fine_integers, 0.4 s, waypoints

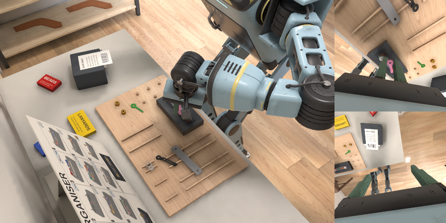R 438 -249 339, 0 0 -100, 0 -100 0, 110. L 441 219 86, -2 -18 -98, 69 -72 11, 18. Base. Camera 800 732 860, -33 -54 -78, -84 55 -3
43816,-24920,33930,-31406,-2,0,11000,44072,21871,8593,27719,10986,-1269,1805,0,0,0

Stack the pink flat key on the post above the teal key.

43828,-24926,33904,-31413,-2,3,11000,41988,22772,8690,24850,16310,-2104,1189,5,-3,-1
